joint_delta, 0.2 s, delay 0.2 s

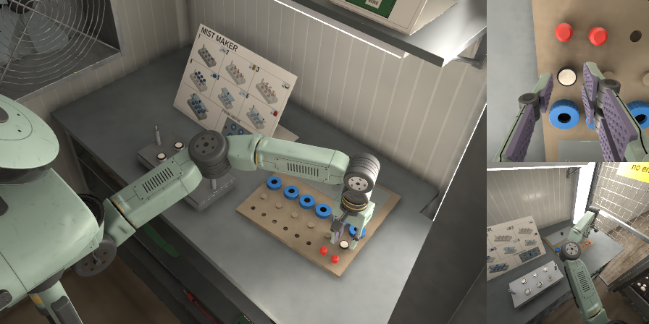R joints 5 107 91 62 75 96 105, 734 -381 50, 0 0 -100, -12 99 0, 34. Torso joints 575. Camera 33 -721 1074, 49 50 -71, 71 -70 0

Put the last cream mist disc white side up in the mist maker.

R498492504508504491497500
